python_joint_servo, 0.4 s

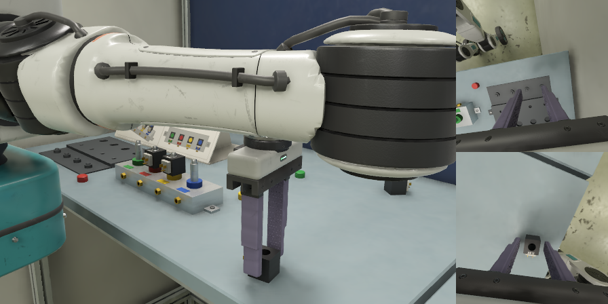R joints 112 87 -116 137 -92 87 -44, 295 -336 18, 0 0 -100, -100 -7 0, 56. L joints 109 74 -94 100 98 -103 -164, 420 421 136, 0 0 -100, 19 98 0, 46. Torso joints 356. Base. Camera -188 -635 339, 77 58 -28, 60 -80 1
right.servo_j([1.962, 1.518, -2.020, 2.384, -1.602, 1.519, -0.774])
right.gripper.move(0.056)
left.servo_j([1.906, 1.287, -1.639, 1.739, 1.706, -1.805, -2.867])
left.gripper.move(0.046)
torso.move(0.356)
base.move(0.000, 0.000, 0.000)

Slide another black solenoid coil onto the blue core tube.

right.servo_j([1.961, 1.518, -2.019, 2.384, -1.602, 1.518, -0.776])
right.gripper.move(0.000)
